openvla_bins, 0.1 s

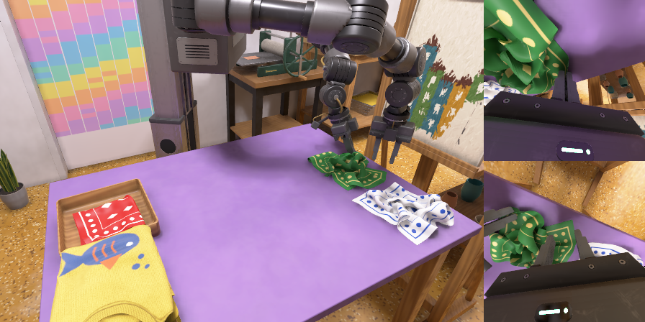R 437 -12 936, -1 85 52, 88 26 -40, 39. L 376 -31 1039, 41 87 29, 44 -47 77, 2. Base. Camera 1335, 0 -85 -52

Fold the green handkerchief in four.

128 130 130 128 128 128 90 128 128 128 128 128 128 0 128 128 128
